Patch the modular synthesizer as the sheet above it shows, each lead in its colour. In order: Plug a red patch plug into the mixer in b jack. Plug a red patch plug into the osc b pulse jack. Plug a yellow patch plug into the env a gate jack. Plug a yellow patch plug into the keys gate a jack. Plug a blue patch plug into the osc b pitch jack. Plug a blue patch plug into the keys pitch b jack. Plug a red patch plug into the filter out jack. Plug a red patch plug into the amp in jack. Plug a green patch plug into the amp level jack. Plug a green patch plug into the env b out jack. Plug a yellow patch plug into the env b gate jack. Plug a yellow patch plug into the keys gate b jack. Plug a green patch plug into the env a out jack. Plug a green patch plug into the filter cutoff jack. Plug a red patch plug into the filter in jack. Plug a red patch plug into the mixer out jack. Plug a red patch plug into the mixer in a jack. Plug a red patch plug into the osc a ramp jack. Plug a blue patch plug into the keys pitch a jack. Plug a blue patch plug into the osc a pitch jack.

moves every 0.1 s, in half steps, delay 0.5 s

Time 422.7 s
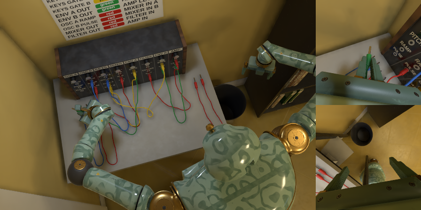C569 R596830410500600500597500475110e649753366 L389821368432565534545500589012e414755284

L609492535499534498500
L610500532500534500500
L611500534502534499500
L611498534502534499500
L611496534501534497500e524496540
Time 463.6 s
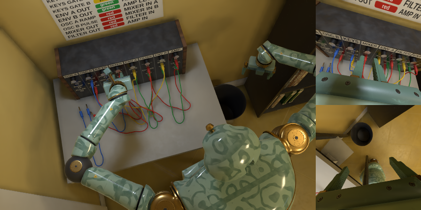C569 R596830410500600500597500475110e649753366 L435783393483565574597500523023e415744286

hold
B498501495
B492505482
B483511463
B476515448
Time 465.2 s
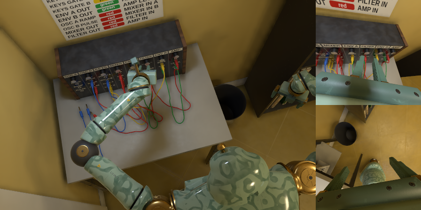C569 R626829375500600500588500452110e666753319 L466778398501565576600500499023e421742298

R500522500e504536499 L499524503e496542506
R499540498e504554499 L498540501e492562509
R500548500e503560501 L498548501e491568510
R500558500e503564503 L498558501e491574510
R500554500500500500500e503562501 L500556500500500500500e491572511
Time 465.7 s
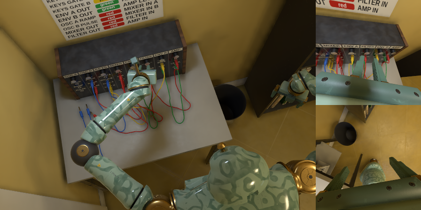C569 R626829376500600500588500452110e666753320 L466778398501565576600500499023e420743298

R500546500e503556501 L500546500e493562511
R499540498e503548501 L500540500e492554509
R501542497e503548501 L499542498e492556509
R500540500e503548501 L499540498e492554509
R500538500e503546501 L500538500e492552509
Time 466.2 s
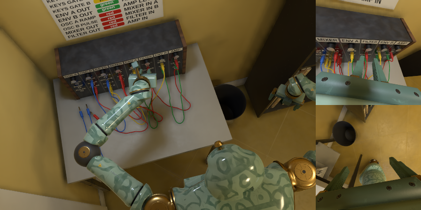C569 R626842376500600500588500452110e667769320 L466791399501565576600500499023e418761301

R499536498e503544501 L500534500e493552511
R501536497e504546499 L501536497e493556511
R499530498e504542499 L501528496e492552509
R500518500e503532497 L499514496e494542508
Re503516497 Le498522507
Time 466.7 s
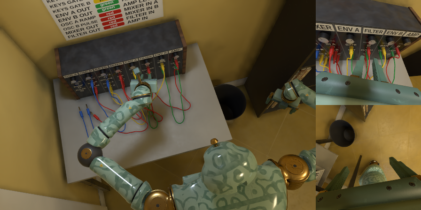C569 R626853376500600500588500452110e668781320 L466802399501565576600499499023e416775303

L501498497
R499498498 L501496497503500501500
hold
hold
L491506492500494500500
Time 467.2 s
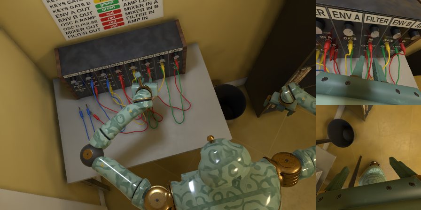C569 R626860376500600500588500452110e669790320 L466809398501565576600499499023e414786305

L481510481500490500500
L465516465500482500500
L452522451500474500500
L439530440498468501500
L433532434498466501500
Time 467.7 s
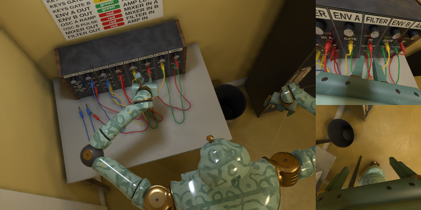C569 R626860376500600500588500452110e669790320 L466809398501565576600500499023e414786304

L430534431500464500500
L429534429500462500500
L429534429498462501500
L429534429498462501500
L429532429500462500500
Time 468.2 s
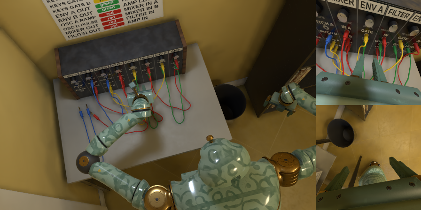C569 R626860376500600500588500452110e669790320 L454815387485565575598500520023e408788294

L430534427500462500500
L432534430498464501500
L433534434498464501500
L441534451498470501500
L451532468498478501500
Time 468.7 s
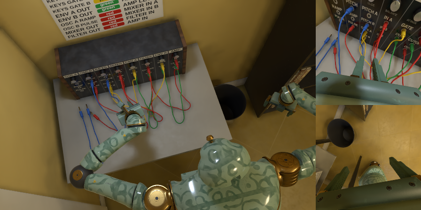C569 R626860376500600500588500452110e669790320 L435823369461565566586500551023e403790280

L464524487
L478516499500494500500
L490508501
hold
hold
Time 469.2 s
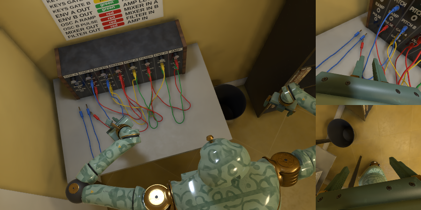C569 R626860376500600500588500452110e669790320 L419832354444565552568500573023e402791270

hold
L495506504
L489514510501502502500
L477526519
L469536526500502500500
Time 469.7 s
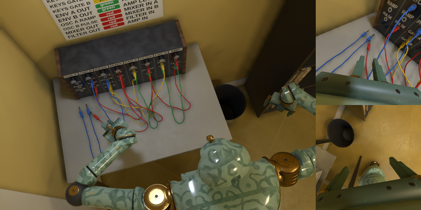C569 R626860376500600500588500452110e669790320 L414835353442565549565500576023e402791269

L460544531
L457544534500504500500
L455540536e503506514
L457536536e502504518
R502500499 L462532532
L469530526
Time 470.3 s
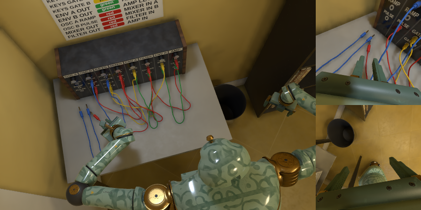C569 R626860376500600500588500452110e669790320 L409842358442564550565501576023e402793270

L477524520
L483524512
L490518508
L495510504
L500504500
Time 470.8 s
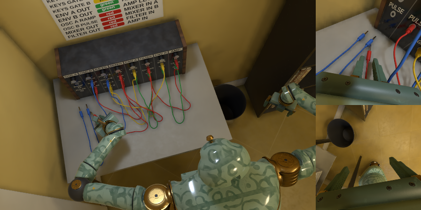C569 R626860376500600500588500452110e669790319 L398852367443564551567501575023e403796275

hold
L499500498
L499500498499500498477
hold
hold
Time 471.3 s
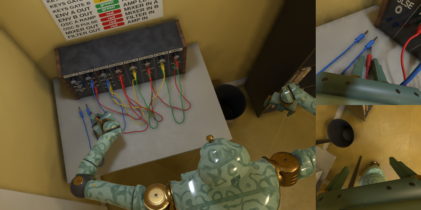C569 R626860376500600500588500452110e669790319 L395857370443564551567501575023e403797277

hold
L502498499
L505492496
L508482493
L514462487
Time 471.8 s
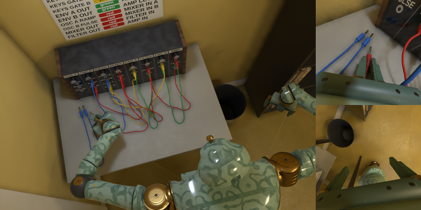C569 R626860376500600500588500452110e669790320 L395857370443565551567500575012e403797276

L519444483
L521422482
L519408483
L514400487501500502500
L509398490501502502500
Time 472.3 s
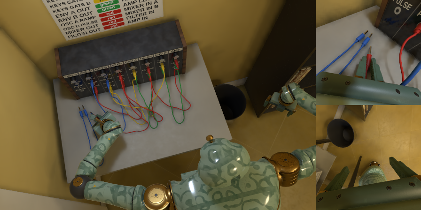C569 R626860376500600500588500452110e669790319 L397853368443565551567500574012e403796275

L501406497500508500500
L492422503500516500500
L480444509500526500500
L471460514500532500500
L468474517500536500500
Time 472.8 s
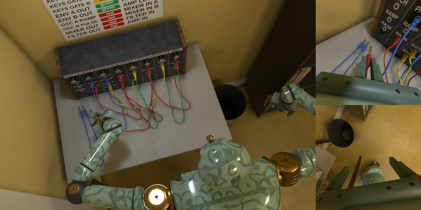C569 R626860376500600500588500452110e669790319 L401830364443564551567500574012e401790270

L467480520500538500500
L467488520500540500500
L466494518501538502500
L467506522503534501500
L470518525502528499500
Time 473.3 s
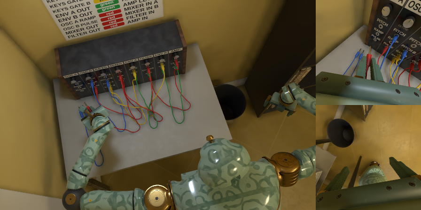C569 R626860376500600500588500452110e669790320 L396816367457565562582500557012e401786262

L477532531500520500500
L483538536501512502500
L488540538e501502534
L491534535e502506537
L494522525e502508531
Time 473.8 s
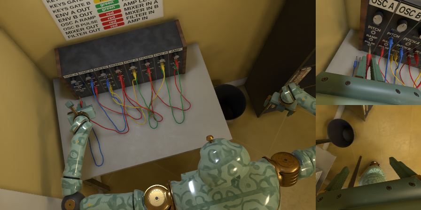C569 R626860376500600500588500452110e669790319 L388817373479565573596499529012e401786260

L496518514e501504516
L498508507500500500500e501500508
hold
hold
hold
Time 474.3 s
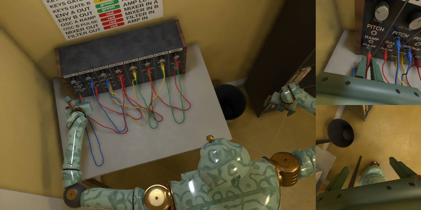C569 R626860376500600500588500452110e669790320 L384826382482565574597500523012e401788268

L499498503
L496498508
L497498516
L494498521
L493498523
L493498523503498501500
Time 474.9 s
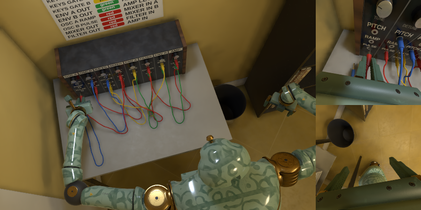C569 R626860376500600500588500452110e669790320 L384827383482565574597500523012e401788270

L493498523
L494498525
L492498526
L491500530
L491500530
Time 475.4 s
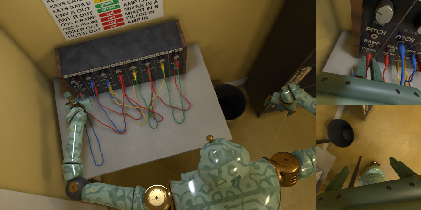C569 R626860376500600500588500452110e669790320 L383827388482565574597500523012e402789275

L488500534
R499500503500500500500 L491500529
R499500503 L493500522
L491500522
hold
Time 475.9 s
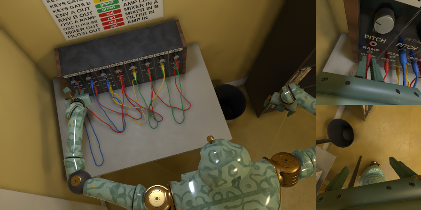C569 R626860375500600500588500452110e669790320 L382826393482565574597500523012e404790281

hold
hold
L493500515
L496500508
L499500503
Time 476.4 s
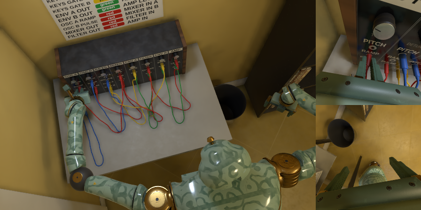C569 R626860375500600500588500452110e669790320 L381826395482565574597500523012e404790283

L501500497
L501500497
L501498497502500499500
hold
hold
L501498497500500500511
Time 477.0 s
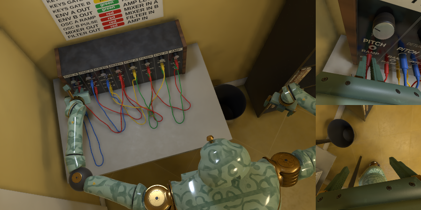C569 R626860376500600500588500452110e669790319 L381827395481565574597501524012e404790282

hold
hold
hold
L501498497
L502492493
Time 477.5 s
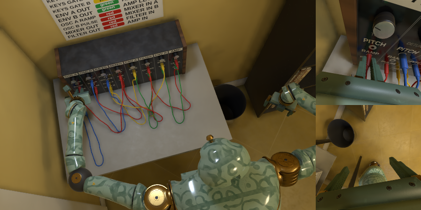C569 R626860376500600500588500452110e669790320 L381827395482564575597500524015e404790282

L503484484
L506470468
L511460452
L517452433
L521452419
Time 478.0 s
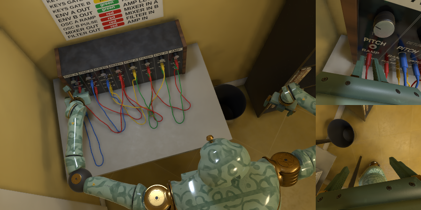C569 R626860376500600500588500452110e669790320 L382826394481564574597500524023e404789281

L525462411
L526480409500498500500
L529510412500494500500
L530536416497492499500
L530558422497490499500
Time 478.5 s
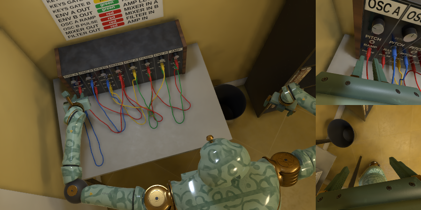C569 R626860376500600500588500452110e669790320 L385816381481564575597500524023e401786267

L527568431499488498500
L521566450499490498500
L515556470499494498500
L507540489
L500524500498498501500
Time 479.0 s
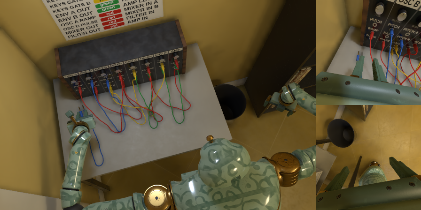C569 R626860376500600500588500452110e669790320 L391820358477564573595500530023e403784245

L497510503
L499502503
hold
hold
L496506506500498500495
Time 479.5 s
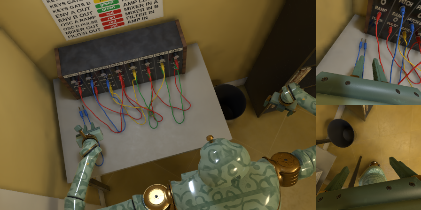C569 R626860376500600500588500452110e669790320 L394833351473565571594500535023e404783240

L492514513502496499500
L486526526500492500500
L481536536500490500500
L478544546500488500500
L474548549500488500500
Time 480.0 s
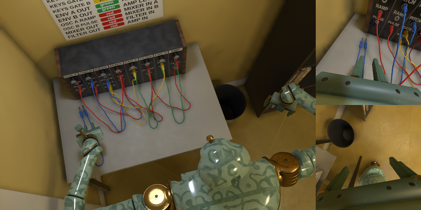C569 R626860376500600500588500452110e669790320 L394834352472565571593500536018e403784242

L473544551500490500500
L473540550500492500500e498516562
L474532547
L476524542
L483518529
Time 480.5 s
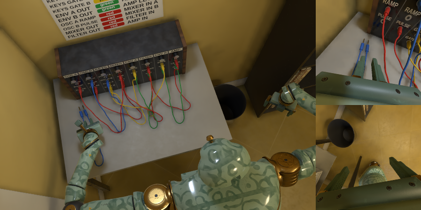C569 R626860376500600500588500452110e669790320 L389844362467565568590500544018e401788254

L489510518
L494504508
hold
hold
hold
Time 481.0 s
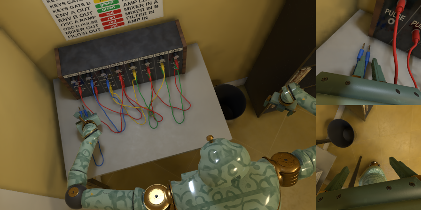C569 R626860376500600500588500452110e669790320 L383852374464565567588500547018e402792268

L498506501
L498514505
L498520507
L498520505
L499512503
L498502501
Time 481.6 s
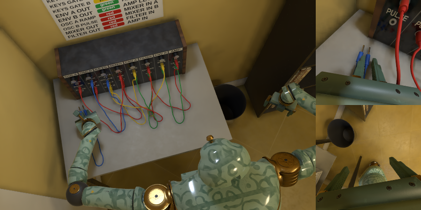C569 R626860376500600500588500452110e669790320 L382853375464565567588500547018e402793269

hold
L498500501500498500482
hold
hold
hold
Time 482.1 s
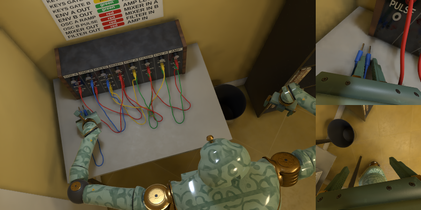C569 R626860376500600500588500452110e669790320 L382857376464565567588500547018e402794271

L501500497
L504496492
L509490484
L517476469
L524466458
L527450450
L527436450
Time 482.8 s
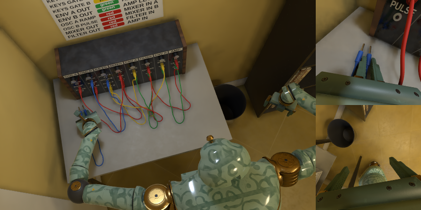C569 R626860376500600500588500452110e669790320 L381857376463565567588500548012e402794271

L524418458
L519408468500502500500
L519400483
L525400498500504500500
L537410517500508500500
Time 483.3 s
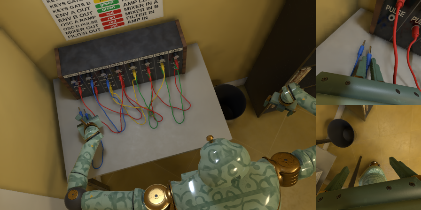C569 R626860376500600500588500452110e669790320 L387848367463565567588500548012e401789259

L551426531500514500500
L569446546500518500500
L581464557500520500500
L585484562500520500500e498496568
L578498562502520499500
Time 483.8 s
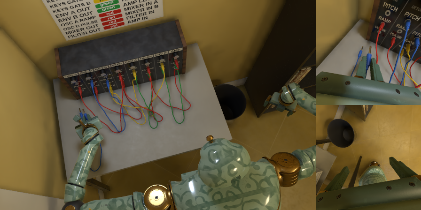C569 R626860376500600500588500452110e669790320 L393825362465565568589500546012e401785252

L561506561502518499500
L542510560500512500500
L519508555500506500500
L502504548
L493502534502502499500
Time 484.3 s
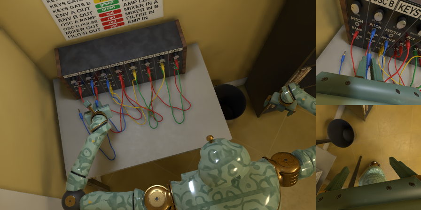C569 R626860376500600500588500452110e669790320 L412815375476565572595501531012e401785267

L493500522
L497498510
hold
L500498500
hold
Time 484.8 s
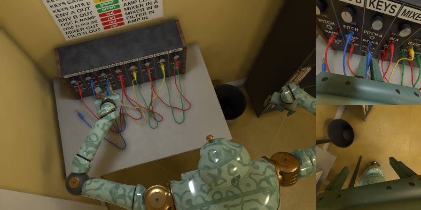C569 R626860376500600500588500452110e669790319 L419817389482565574597500523012e403785280

hold
L499498503497500499500
L498498505496500499500
L496498512496500499500
L496498518494502500500
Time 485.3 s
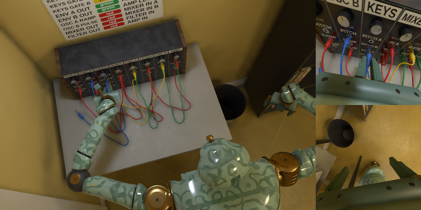C569 R626860376500600500588500452110e669790319 L418817391483564574597500523012e403786281

L494498521495502498500
L493498523497500499500
L491500524
L492500526
L492500526
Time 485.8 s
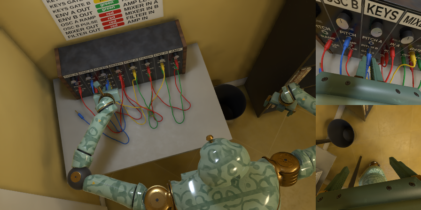C569 R626860376500600500588500452110e669790319 L417817394483567572597500522012e404785285

L491500530
L489500531
L490500533
L492500526
L491500524
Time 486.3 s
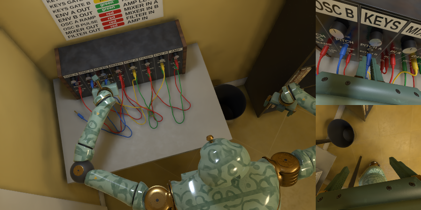C569 R626860376500600500588500452110e669790320 L416816400484569571598500522012e407785290

hold
hold
hold
L491502522
L493502517
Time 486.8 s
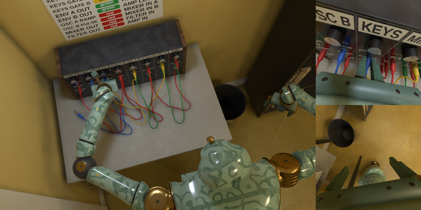C569 R626860375500600500588500452110e669790320 L415816403484570570598500522012e408785294

L495500510
L497500503
L499500498
L499500498
hold
L499500498
hold
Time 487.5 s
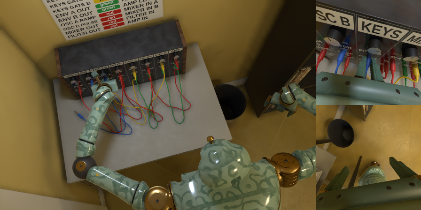C569 R626860376500600500588500452110e669790319 L415816403484570570597500522012e408785293

L499500498
L498500505
L496500512
L492500520
L490500527
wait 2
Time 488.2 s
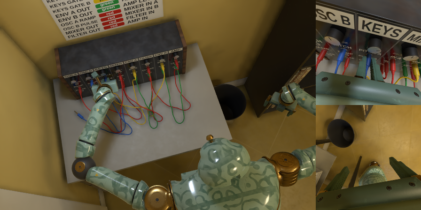C569 R626860376500600500588500452110e669790320 L415816403484568571598500522012e407785293

hold
hold
L491502518
L493500511
L497500503
